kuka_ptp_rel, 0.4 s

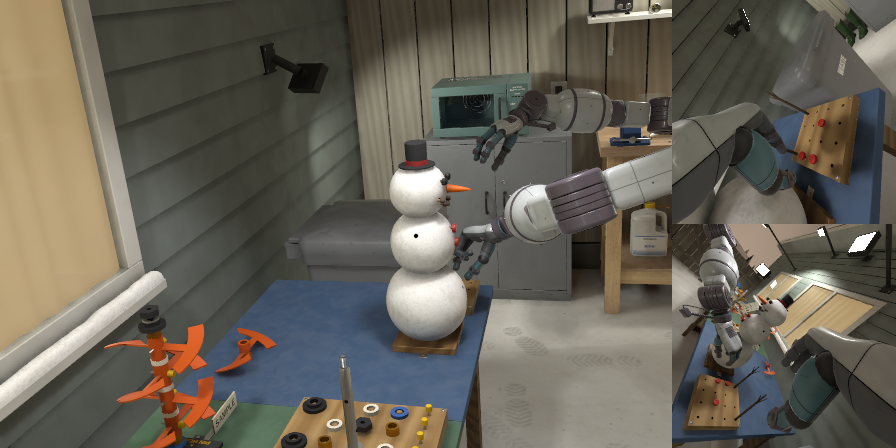R joints 50 67 -30 100 116 -45 -63, 718 -344 356, 46 32 -83, 33 80 49, 78, tips 21 9 153, 30 107 154, 6 107 154. L joints 92 28 -107 99 12 -52 59, 769 -36 120, 46 19 -87, -71 67 -23, 18, tips 21 -31 153, 23 -84 155, 8 -54 92. Torso joints 535. Base. Camera 484 1828 914, 31 -90 -32, -95 -30 -10

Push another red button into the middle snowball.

R: PTP_REL {A1 0.09, A2 0.06, A3 0.03, A4 0.11, A5 -0.03, A6 0.02, A7 0.10}
R: GRIP(78.0)
L: PTP_REL {A1 3.05, A2 -7.14, A3 -2.90, A4 -16.55, A5 28.98, A6 10.91, A7 -14.74}
L: GRIP(17.7)
